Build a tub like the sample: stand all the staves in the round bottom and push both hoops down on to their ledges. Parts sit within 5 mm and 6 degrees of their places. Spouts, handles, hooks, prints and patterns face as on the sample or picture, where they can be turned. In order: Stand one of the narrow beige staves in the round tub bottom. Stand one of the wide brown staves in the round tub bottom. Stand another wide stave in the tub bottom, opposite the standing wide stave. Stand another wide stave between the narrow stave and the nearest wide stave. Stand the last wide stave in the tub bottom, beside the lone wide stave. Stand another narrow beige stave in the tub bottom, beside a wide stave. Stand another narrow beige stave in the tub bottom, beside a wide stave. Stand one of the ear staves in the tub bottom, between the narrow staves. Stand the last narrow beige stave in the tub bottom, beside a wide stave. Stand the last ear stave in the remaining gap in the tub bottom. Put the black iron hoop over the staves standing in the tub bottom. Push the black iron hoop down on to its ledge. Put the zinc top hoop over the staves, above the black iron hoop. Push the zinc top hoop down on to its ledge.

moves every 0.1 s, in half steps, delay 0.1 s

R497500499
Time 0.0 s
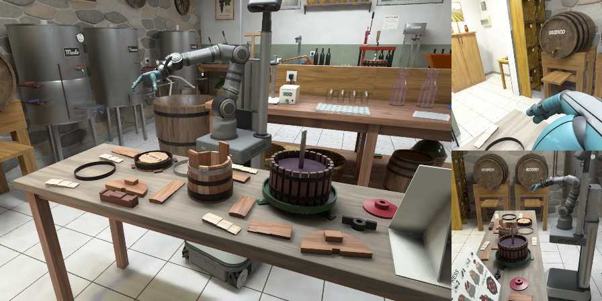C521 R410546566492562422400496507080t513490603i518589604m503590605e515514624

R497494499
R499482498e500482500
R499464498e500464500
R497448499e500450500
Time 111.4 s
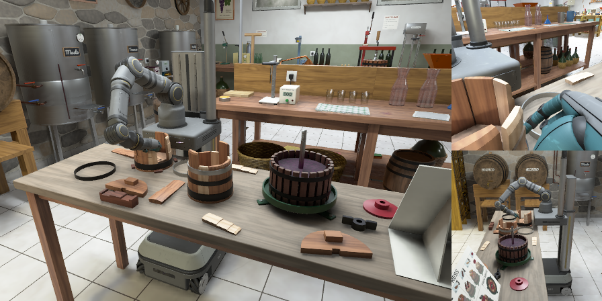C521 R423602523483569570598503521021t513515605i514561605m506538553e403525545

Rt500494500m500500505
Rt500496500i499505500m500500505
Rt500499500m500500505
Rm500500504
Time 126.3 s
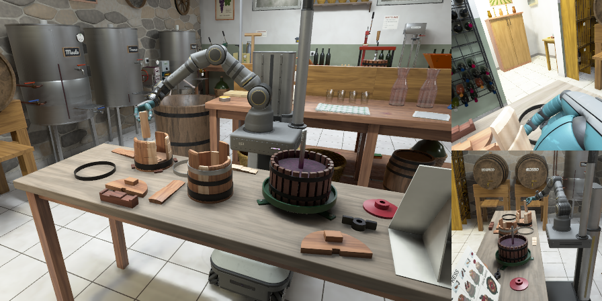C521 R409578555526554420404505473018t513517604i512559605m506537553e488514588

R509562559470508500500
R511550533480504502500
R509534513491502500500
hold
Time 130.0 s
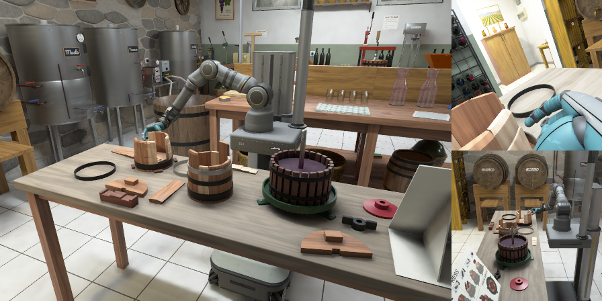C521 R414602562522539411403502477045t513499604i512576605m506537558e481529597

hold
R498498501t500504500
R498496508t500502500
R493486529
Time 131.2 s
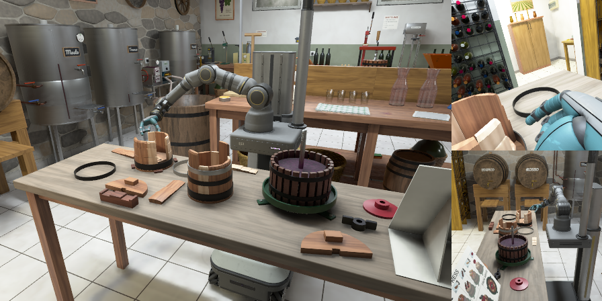C521 R411597569538553424411498454044t513500604i512578605m506537562e479534596

R501500493505490504500
hold
hold
hold
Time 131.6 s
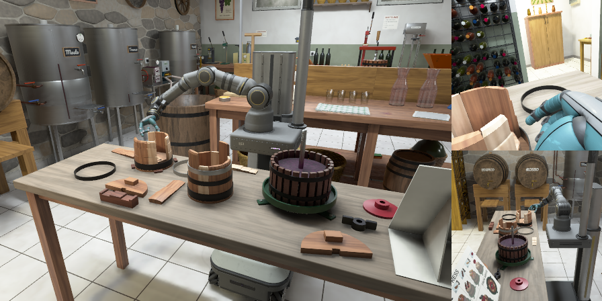C521 R411598567543558431416497446044t513500604i512578605m506537562e478536595

hold
R501500497
R502500495
hold
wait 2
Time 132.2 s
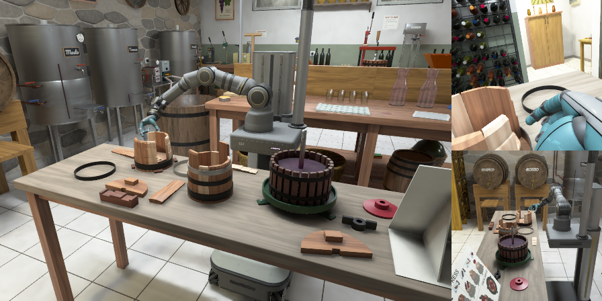C521 R411598567543558431416497446044t513500604i512578605m506537562e478536595

B500499500
B498493500
B495482501
B491468501
B488456501
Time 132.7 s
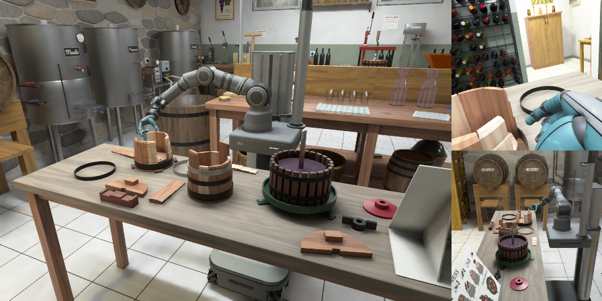C521 R409598568543558431416497446044t513500604i512578605m506537562e475536597

B486448501
B484442502
B484439502
B484440502
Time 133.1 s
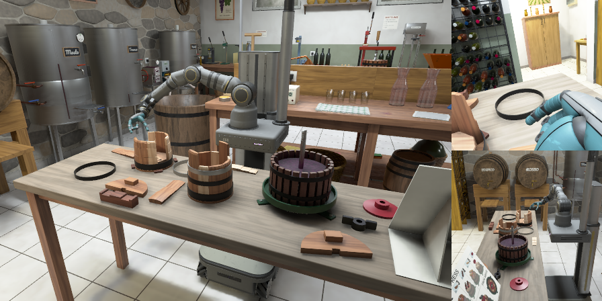C521 R392598582543558431416497446044t513500604i512578605m506537562e458536610

B485444502
B486451501
B489461501
B493473501
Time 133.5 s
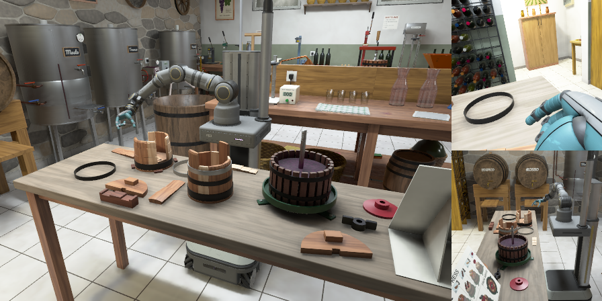C521 R374598595543558431416497445044t513500604i512578605m506537562e438536625

B496486501
hold
hold
hold
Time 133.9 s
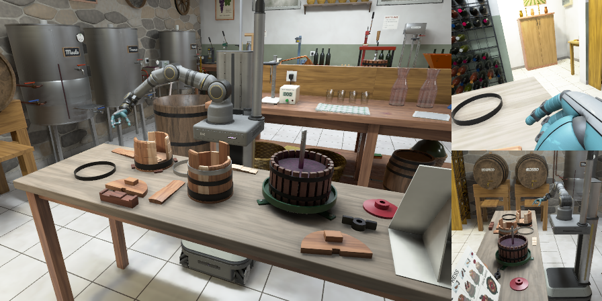C521 R366598601544558431417497445044t513500604i512578605m506537562e432535630

hold
hold
hold
R504502491507488505500
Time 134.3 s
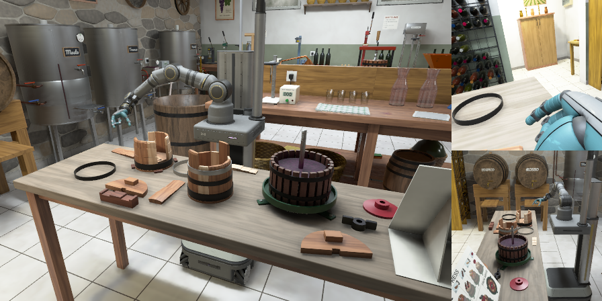C521 R366598601544558431417497445044t513500604i512578605m506537562e432536630

R507506483512474509500
R511510478516466512500
R513514477516464512500
R518518474516464512500
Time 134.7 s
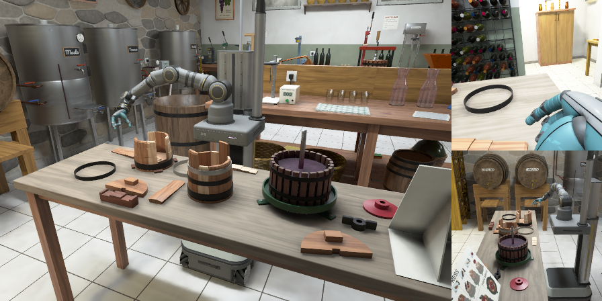C521 R368600599550565443426497432044t513500604i512578605m506537562e431538628

R522524472516466512500
R522532465513470511500
R521536459511476508500
R515526469507486505500
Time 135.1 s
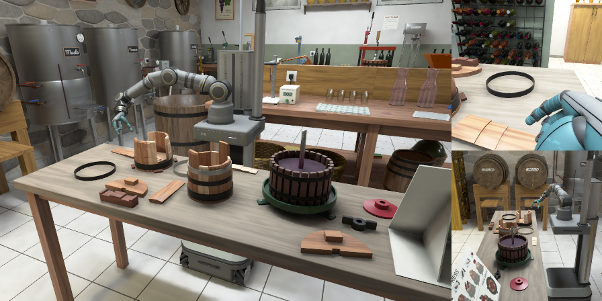C521 R371605594555574461443499418044t513500604i512578605m506537562e429540623

R508512485
hold
hold
hold
R505510472
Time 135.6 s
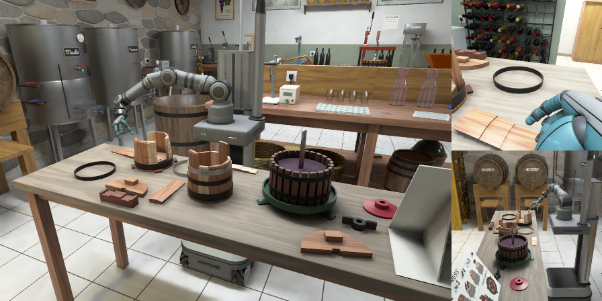C521 R373608591555576465446500416044t513500604i512578605m506537562e429540620

R513520445
R520530419
R521538416
R517546434
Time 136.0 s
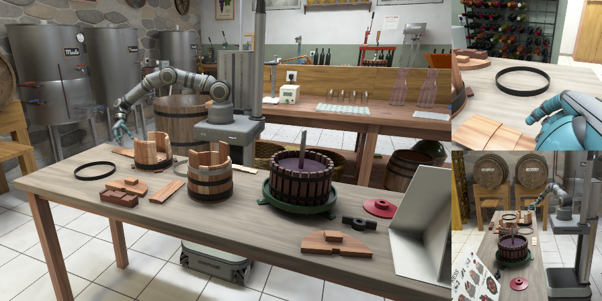C521 R375612581555576465446500416044t513500604i512578605m506537562e429538617

R509552459
R504548482
R501536493
R502520499
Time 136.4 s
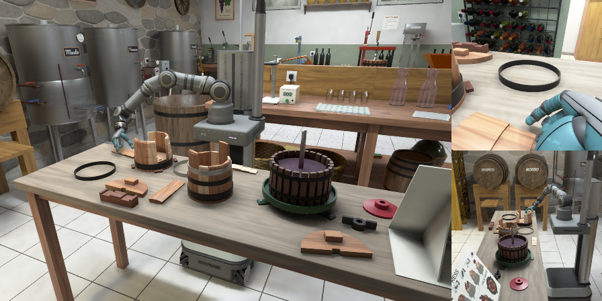C521 R377621574555576465446500416044t513500604i512578605m506537562e428542614

hold
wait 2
Rt500503500i500497500
Rt500505500i500495500
Rt500505500i500495500
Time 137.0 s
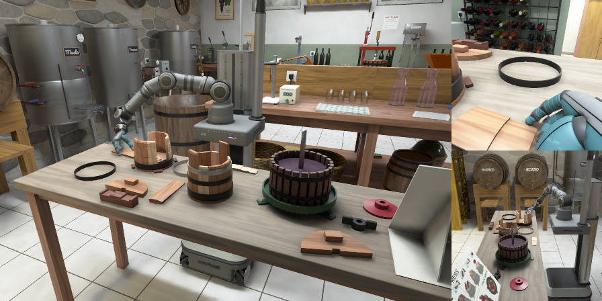C521 R377623574555576465446500416042t513501604i512576605m506537562e427543614

Rt500505500i500495500
Rt500504500i500495500
Rt500504500i500495500
Rt500499500i500499500
Rt500506500i501494500
Rt500513499i501487499m500500497
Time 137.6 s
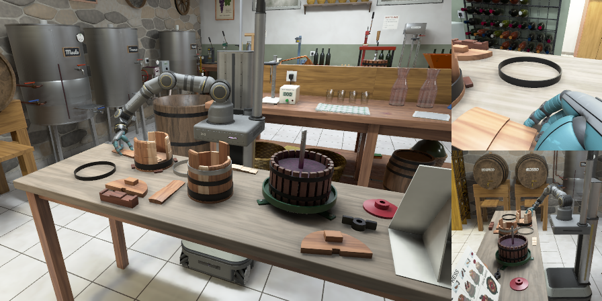C521 R377623574555576465446500416035t513506604i512571605m506537562e427543614

Rt501518498i502483498
Rt501516499
Rt502518498i502482497m500500497
hold
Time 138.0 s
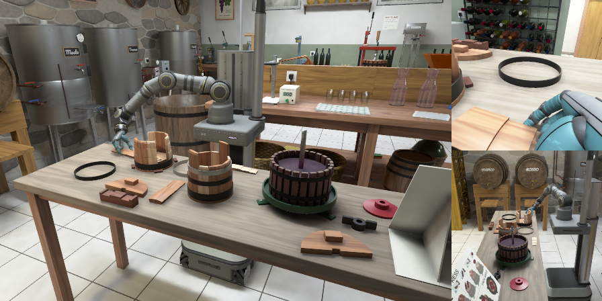C521 R377623574555576465446500416032t512508604i513569605m506537559e427543614

Rm500500497
Ri501483498m500500497
hold
R499494498
R501470497504500500500m500500498
R503440494510500501500
